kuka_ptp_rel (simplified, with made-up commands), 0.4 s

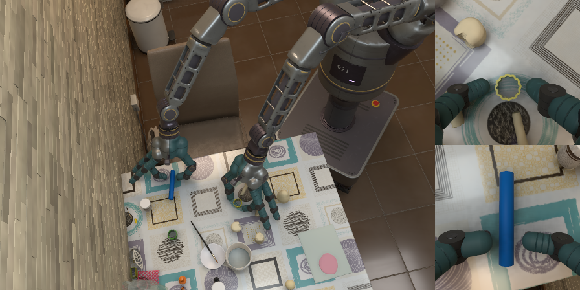R joints 22 69 -3 57 13 27 19, 962 -418 19, 43 19 -88, 54 -84 9, 38, tips 0 -34 208, 37 165 206, 0 32 210, -37 165 206. L joints -37 81 -31 76 -4 9 118, 899 -114 33, 49 -1 -87, -11 -99 -5, 51, tips 0 42 232, 37 -165 206, 0 -38 235, -37 -165 206. Torso joints 155. Camera 1369 234 1669, -35 -31 -89, -55 83 -7

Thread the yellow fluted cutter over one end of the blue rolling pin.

R: PTP_REL {A1 0.55, A2 0.94, A3 0.41, A4 -0.85, A5 0.07, A6 -0.04, A7 -0.65}
R: GRIP(37.9)
L: PTP_REL {A1 0.22, A2 0.62, A3 -0.03, A4 -0.59, A5 0.18, A6 0.00, A7 0.01}
L: GRIP(50.9)
